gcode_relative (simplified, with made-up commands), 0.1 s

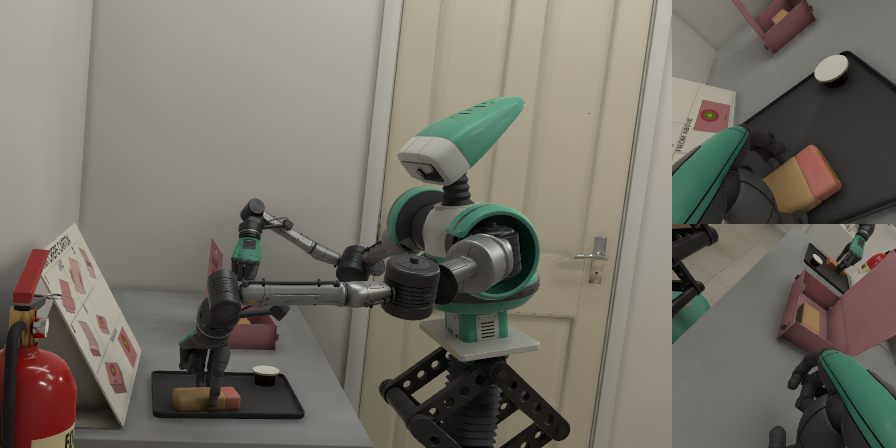R 467 -388 62, 0 -5 -100, 14 99 -5, 27, tips 16 17 106, 16 76 108, 6 43 75, -10 40 66, -22 39 60. L 620 341 31, 1 1 -100, -13 99 1, 52, tips 15 -13 124, 23 -80 125, 6 -80 125, -10 -40 60, -21 -40 54. Base. Camera 742 1667 498, -23 -97 -11, -97 22 10

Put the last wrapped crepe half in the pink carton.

T1 G91 G1 X0.0 Y0.0 Z0.0 A0.0 B0.0 C0.0 S27.0
T2 G91 G1 X-0.3 Y-0.5 Z13.4 A-0.9 B0.0 C0.0 S37.9
